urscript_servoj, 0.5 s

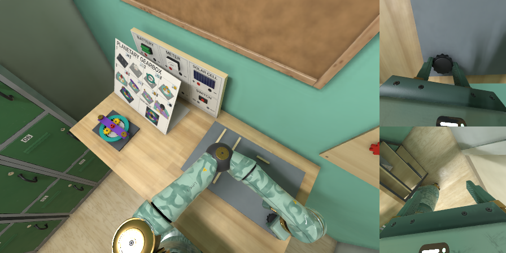R joints 108 66 -71 96 -145 146 152, 505 -404 187, 0 0 -100, 0 -100 0, 110. L joints 103 22 -94 94 121 -104 27, 521 64 24, -1 0 -100, 98 20 -1, 47. Torso joints 209. Camera 275 229 776, 18 41 -89, 88 -46 -4
servoj([1.8899, 1.1477, -1.2446, 1.6675, -2.5311, 2.5566, 2.6506]) # right
rq_move(0) # right
servoj([1.7893, 0.3785, -1.6356, 1.6474, 2.1095, -1.8127, 0.4669]) # left
rq_move(147) # left
set_torso([0.209])

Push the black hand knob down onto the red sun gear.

servoj([1.8904, 1.1474, -1.2447, 1.6685, -2.5314, 2.5573, 2.6514]) # right
servoj([1.8862, 0.4106, -1.6241, 1.6868, 2.2271, -1.8674, 0.4954]) # left
rq_move(185) # left
